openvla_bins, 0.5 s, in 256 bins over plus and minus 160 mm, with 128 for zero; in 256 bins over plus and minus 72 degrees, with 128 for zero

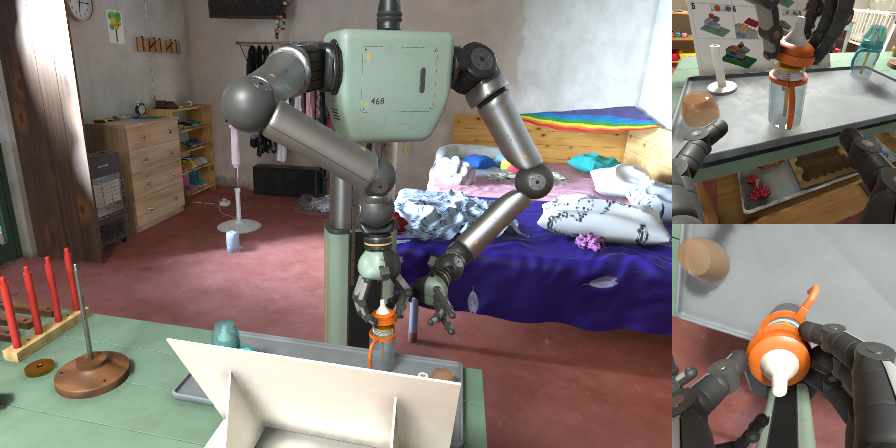R 100 196 1056, 6 98 19, -99 9 -11, 53, tips 0 -39 145, 23 21 147, 0 31 147, -23 23 147. L 179 214 1161, -57 41 -71, -82 -18 55, 97, tips 0 58 145, 23 -102 129, 0 -57 147, -23 -101 131. Base. Camera 645, 1 -95 -31

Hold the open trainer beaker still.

126 133 127 125 128 129 76 128 133 127 128 127 128 128 126 127 128 125 126 119 135 118 128 128 128 178 128 123 128 128 128 128 128 132 128 128 128 128 128 128 128
